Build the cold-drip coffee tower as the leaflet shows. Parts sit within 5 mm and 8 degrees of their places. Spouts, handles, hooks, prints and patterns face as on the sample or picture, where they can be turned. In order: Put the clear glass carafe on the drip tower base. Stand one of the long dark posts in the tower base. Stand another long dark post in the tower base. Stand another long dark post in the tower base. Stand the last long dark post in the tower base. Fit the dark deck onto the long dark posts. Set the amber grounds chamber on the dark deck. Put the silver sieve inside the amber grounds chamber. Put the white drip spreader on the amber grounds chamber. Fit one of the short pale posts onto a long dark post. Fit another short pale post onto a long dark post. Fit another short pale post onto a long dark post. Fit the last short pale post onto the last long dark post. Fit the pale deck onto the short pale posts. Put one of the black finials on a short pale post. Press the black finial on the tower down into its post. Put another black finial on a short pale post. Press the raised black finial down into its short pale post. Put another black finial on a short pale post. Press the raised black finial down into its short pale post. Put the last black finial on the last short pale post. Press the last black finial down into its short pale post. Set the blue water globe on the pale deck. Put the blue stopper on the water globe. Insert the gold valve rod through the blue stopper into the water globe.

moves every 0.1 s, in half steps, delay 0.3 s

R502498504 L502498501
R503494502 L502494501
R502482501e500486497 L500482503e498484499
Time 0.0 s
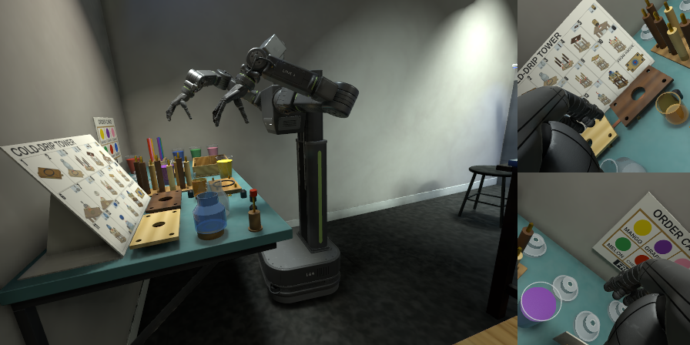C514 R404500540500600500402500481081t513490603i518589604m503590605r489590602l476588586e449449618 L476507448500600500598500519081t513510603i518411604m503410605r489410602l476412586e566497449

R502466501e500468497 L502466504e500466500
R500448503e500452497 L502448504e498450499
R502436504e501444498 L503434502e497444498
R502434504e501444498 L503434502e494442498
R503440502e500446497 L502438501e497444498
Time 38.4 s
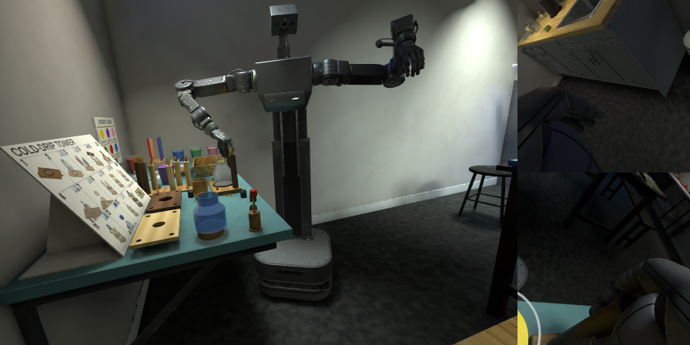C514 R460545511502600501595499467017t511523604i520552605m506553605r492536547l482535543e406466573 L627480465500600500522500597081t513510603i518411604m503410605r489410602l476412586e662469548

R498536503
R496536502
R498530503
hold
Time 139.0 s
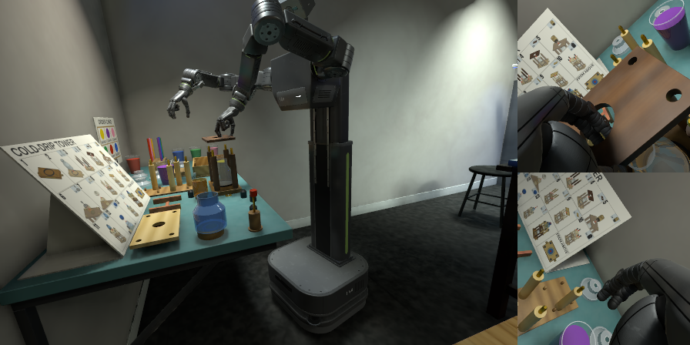C514 R410498526501600500431500428057t512504604i520574605m505574605r491534555l482533550e457455612 L465524493500600500595500530024t513479604i519442605m505442605r491464547l482465543e511441439

hold
hold
hold
L500504497500502503500
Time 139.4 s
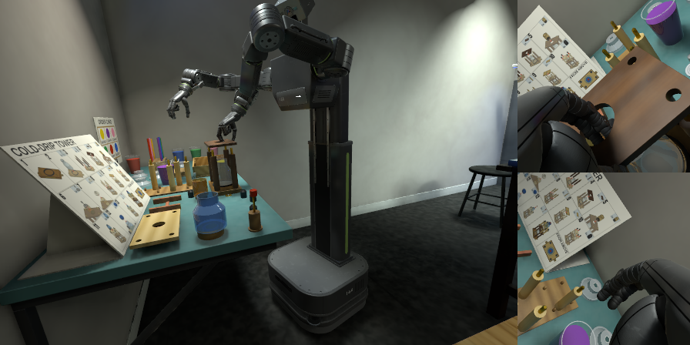C514 R410498527501600500431500428057t512504604i520574605m505574605r491534555l482533550e457455612 L466527493500600500596500529024t513479604i519442605m505442605r491464547l482465543e510443439

L500510497500504503500
L500514497500504503500
L501514498
L503514500t501479493
L503514500
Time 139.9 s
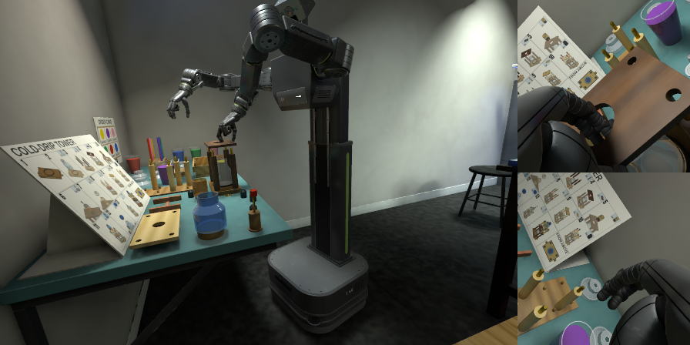C514 R410498526501600500431500428057t512504604i520574605m505574605r491534555l482533550e457455612 L465528493499600500596501528024t513479604i519442605m505442605r491464547l482465543e510444438

hold
L503504500
hold
hold
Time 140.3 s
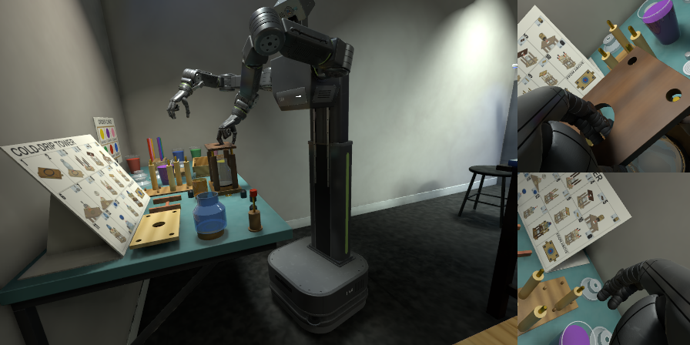C514 R410498526501600500431500428057t512504604i520574605m505574605r491534555l482533550e457455612 L465530493499600500596501527024t513478604i519442605m505442605r491464547l482465543e510446438

hold
L503508500
L504518501
L504526501
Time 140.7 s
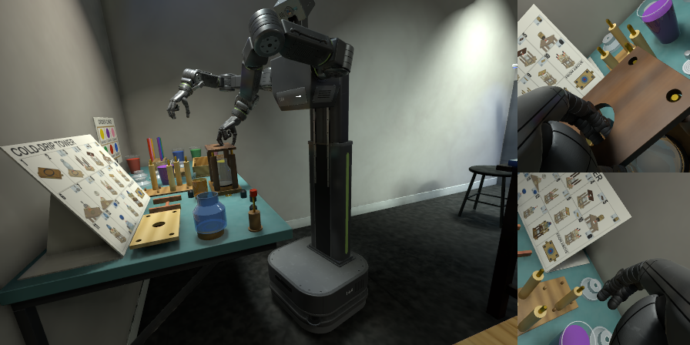C514 R410498526501600500431500428057t512504604i520574605m505574605r491534555l482533550e457455612 L465531493499600500596501527024t513478604i519442605m505442605r491464547l482465543e510447438

L506526499
L506518499e498524496
hold
L503502500
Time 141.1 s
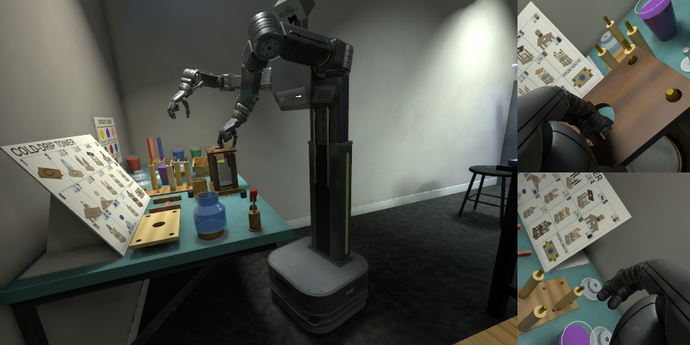C514 R410498526501600500431500428057t512504604i520574605m505574605r491534555l482533550e457455612 L465534493499600500596501527024t513478604i519442605m505442605r491464547l482465543e509450438

hold
hold
Lt501484496i499509498m500508497
Lt500495499i500503499m500503499
